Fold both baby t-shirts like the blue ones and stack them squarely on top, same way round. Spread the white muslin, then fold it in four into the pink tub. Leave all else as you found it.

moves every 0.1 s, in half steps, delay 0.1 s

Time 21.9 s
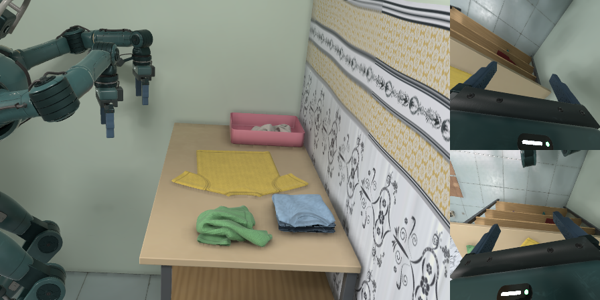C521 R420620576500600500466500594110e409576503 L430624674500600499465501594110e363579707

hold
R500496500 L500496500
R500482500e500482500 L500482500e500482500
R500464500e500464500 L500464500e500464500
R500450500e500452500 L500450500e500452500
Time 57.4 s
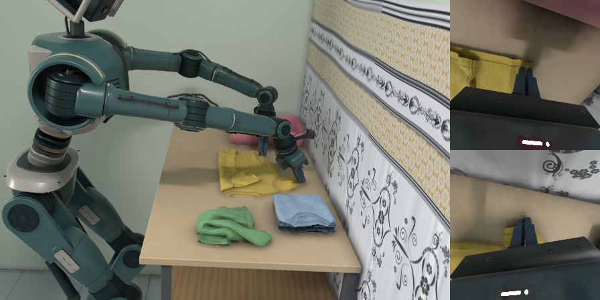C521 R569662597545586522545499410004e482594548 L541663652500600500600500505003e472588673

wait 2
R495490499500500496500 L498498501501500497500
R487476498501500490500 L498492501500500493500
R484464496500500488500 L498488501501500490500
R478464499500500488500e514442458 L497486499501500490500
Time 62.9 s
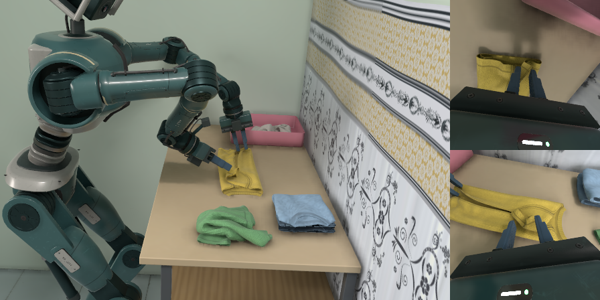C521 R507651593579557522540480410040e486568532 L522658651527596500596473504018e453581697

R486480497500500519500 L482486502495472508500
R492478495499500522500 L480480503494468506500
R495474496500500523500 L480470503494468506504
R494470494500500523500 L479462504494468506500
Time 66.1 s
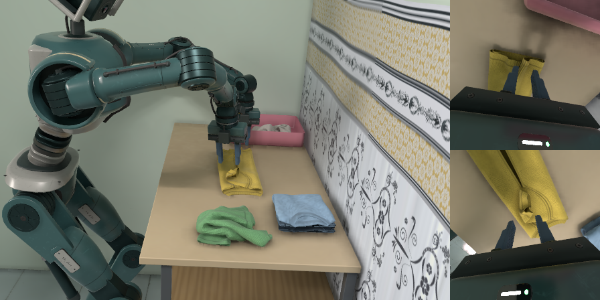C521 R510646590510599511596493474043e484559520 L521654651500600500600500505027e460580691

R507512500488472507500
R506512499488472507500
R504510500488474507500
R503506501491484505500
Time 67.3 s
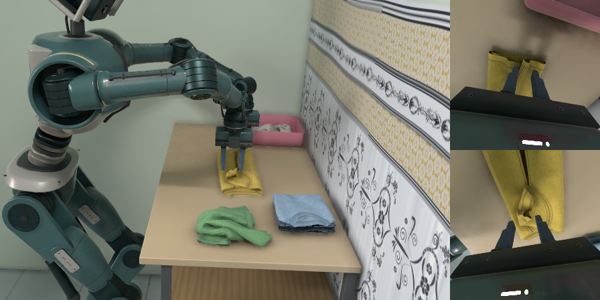C521 R512652590500600500600500501043e486566527 L521656652500600500600500505027e460581691

R500522500 L498518501
R500522500 L498518501
R500522500 L501518502
R502518499 L501516502
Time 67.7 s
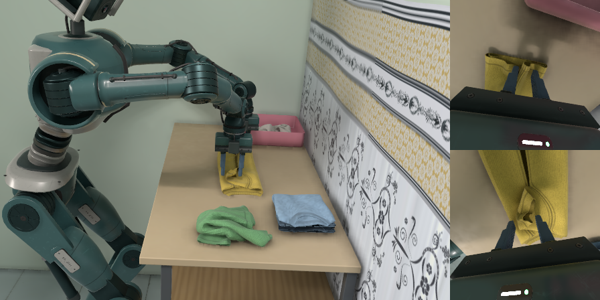C521 R512657590500600500600500501043e486569527 L521660652500600500600500505027e460583690

R502514499 L500514500
hold
hold
hold
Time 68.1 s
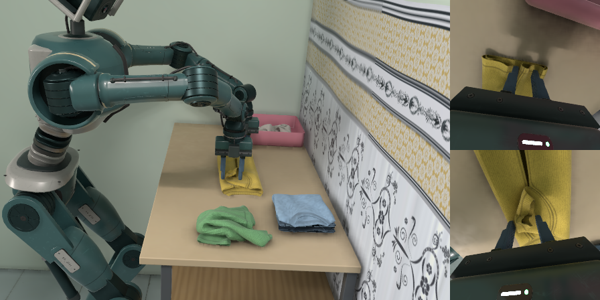C521 R512659590500600500600500501043e487571528 L521662652500600500600500505027e461584690

R498500501500500500494 L498500501500500500494
R498500501500500500487 L497500502500500500490
L496500500
R498500501500500500490 L496500500500500500495
R498500501500500500490
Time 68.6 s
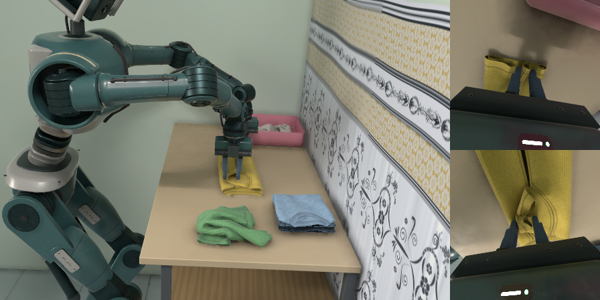C521 R512659590500600500600500501025e487571528 L520662652500600500600500505013e460584691

R498500501500500500492 L498500501500500500497
R499500498 L497500499
R499500498500500500495 L496500500500500500497
L496502500
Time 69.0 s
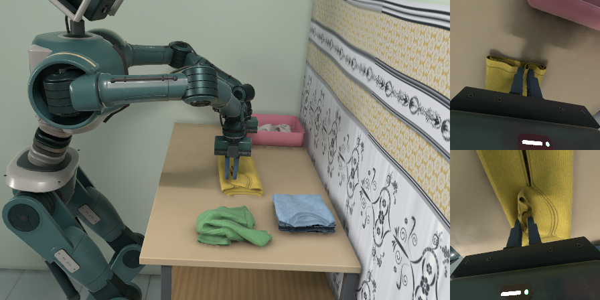C521 R511659590500600500600500501009e487571528 L520662652500600500600500505004e460584691

R498500501500500500495 L496502500500500500495
hold
L497500499
L497500499
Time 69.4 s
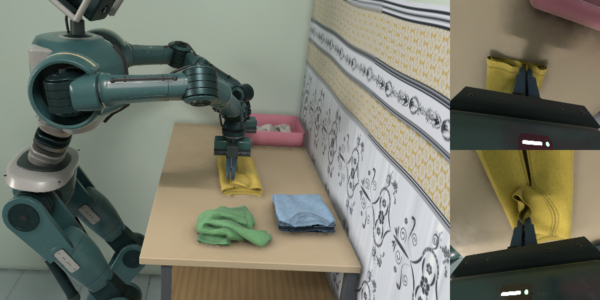C521 R511659590500600500600500501003e487571528 L519662652500600500600500505002e460584691

hold
hold
hold
R504484500 L504494500e503490498
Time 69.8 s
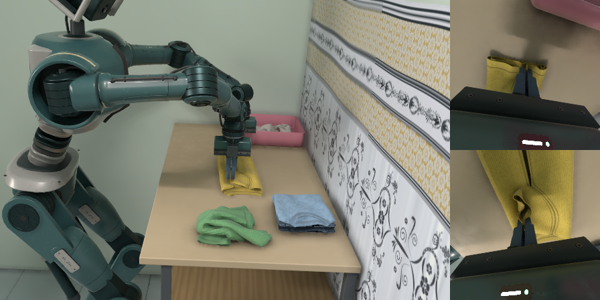C521 R511659590500600500600500501003e487571528 L519662652500600500600500505002e459584692

R510470501e497480499 L507486500
R515462502e497474502 L512482500
R518462503 L513482499
R520468502 L513486499
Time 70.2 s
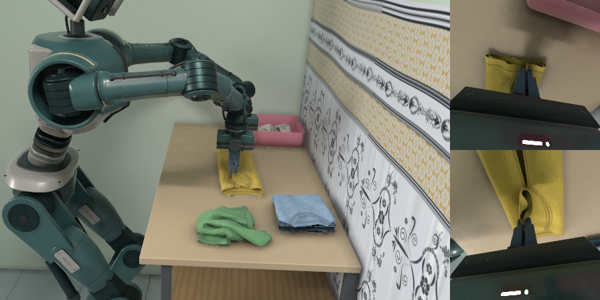C521 R513653590500600500600500501003e486567528 L520659652500600500600500505002e460581691

R523468503 L514484501
R524472502 L514488501
R525474503 L514490501
R527478502501500497500 L516492500
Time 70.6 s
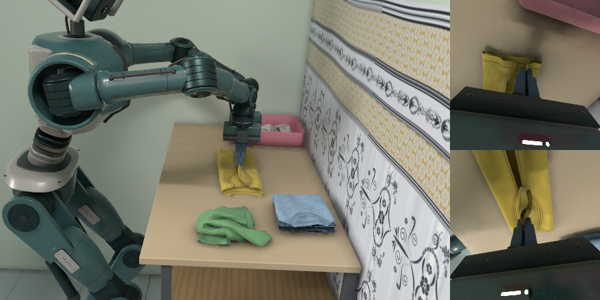C521 R518647591500600500600500501003e486566528 L523657652500600500600500505002e462580689

R529480501500500496500 L516492500
R532480502501500495500 L519494500
R533480503501500495500 L520494502
R534482502500500496500 L521494499
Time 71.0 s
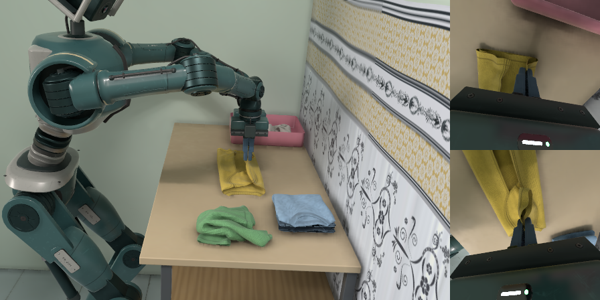C521 R524642591503600500600497501003e486565530 L527655652500600500600500505002e463580687

R539482502499500494500 L521494499
R540486501 L522496501
R543486502501500495500 L523496503
R543490502501500495500 L524498502
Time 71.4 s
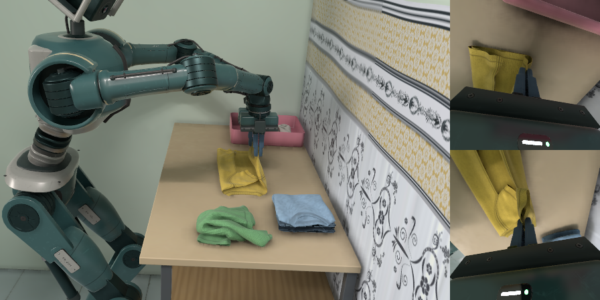C521 R532639591506600500600494501003e485565533 L532654652500600500600500505002e466580684

R543492502500500493500 L523498500
R527496502 L516498500
hold
L500500500
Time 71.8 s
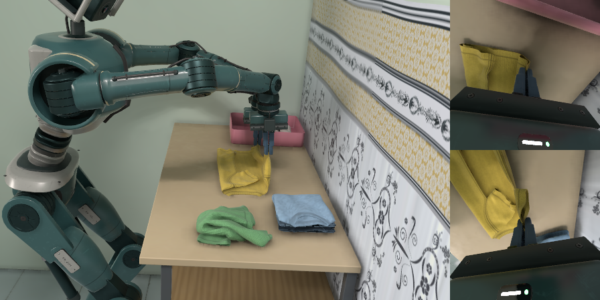C521 R539638592509600500600491501003e485568537 L536653652500600500600500505002e468581681

hold
hold
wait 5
R529506501501500495500 L513508502
R556512503503500489500 L524514502
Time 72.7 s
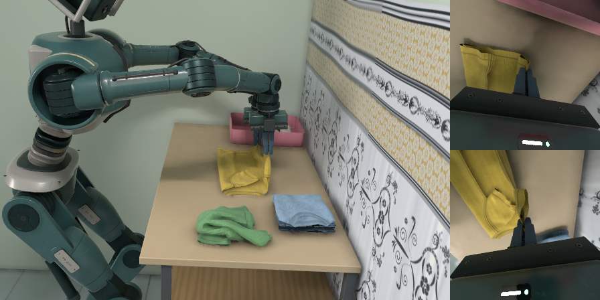C521 R539638592509600500600491501003e485568537 L535654652500600500600500505002e468581681

R565516503503500486500 L528516499
R556514503504500484500 L522514498
R543510502504500484500 L518510498
R534508502504500484500 L516508500
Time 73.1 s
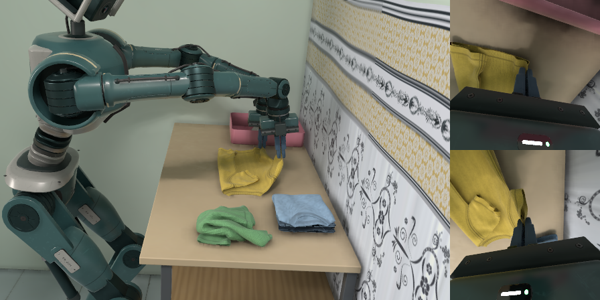C521 R551640592517598502598483501003e484574543 L540656653500600500600500505002e471584676

R526506500504500484500 L512506500
R516504500503500486500 L507502500
R502498499503500489500 L502498499501500495500
R488496500 L496496500501500490500
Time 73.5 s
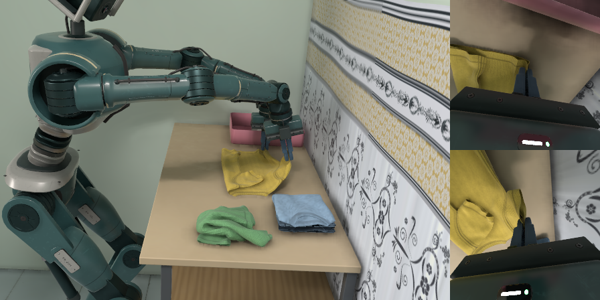C521 R556642592528596505596472500003e485574542 L543658653500600500600500505002e472585673

R476494498500500496500 L489494502500500488500
R467492499 L487490501500500488500
R460490496501500497500 L485490498500500488500
R456490497501500497500e498458473 L483490499500500488500
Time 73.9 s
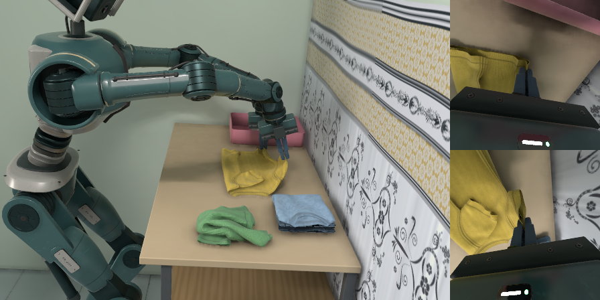C521 R552641592532595505595468500003e485569536 L541657653508600500600492504002e469583679

R456494497500500496500 L484492500500500488500
R458496497 L484494500499500487500
R461500498499500494500 L486498499499500487500
R466504498499500491500 L488500500500500484500e479490527
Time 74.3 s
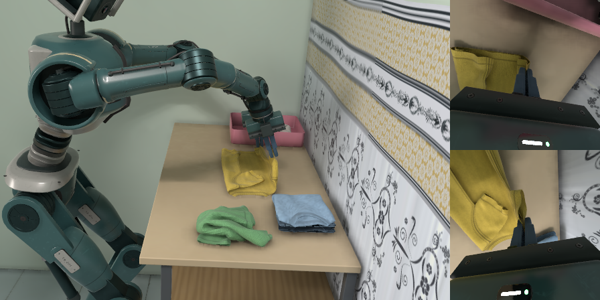C521 R543639592534594506594465500003e485561531 L538655652516599500599484504002e464582686

R467508499500500488500 L490500499500500484500
R467512499500500488500 L490500499500500484500
R467516499500502488500 L490502499500500484500
R467520499500500488500e499492498 L488504500500500484500
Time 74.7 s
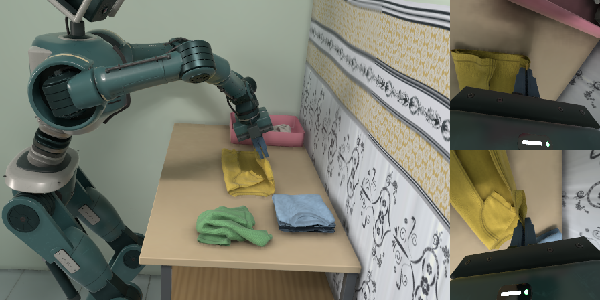C521 R536641591541591505591458500003e483556529 L535655652527596500596473504002e460580691

R468524498500500488500e503506493 L488504500500500484500
R468526498500500488500e503510498 L492504498500500484500
R468530498500500488500e502510503 L493506500501500486500
R468532498500500488500e505518501 L491506501501500483500
